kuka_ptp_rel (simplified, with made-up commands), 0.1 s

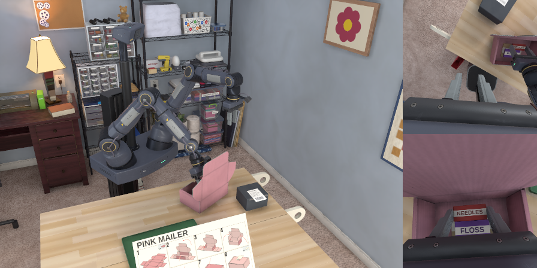R joints -48 56 -32 93 -17 19 42, 575 1 79, 50 0 -87, 0 -100 0, 64. L joints -9 29 2 56 -21 98 8, 532 233 347, 0 0 -100, 0 -100 0, 30. Torso joints 591. Base. Camera 1508 -1100 1120, -59 66 -46, 74 67 1

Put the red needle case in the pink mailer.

R: PTP_REL {A1 0.29, A2 1.83, A3 -0.15, A4 -0.01, A5 0.20, A6 -1.70, A7 0.55}
R: GRIP(58.4)
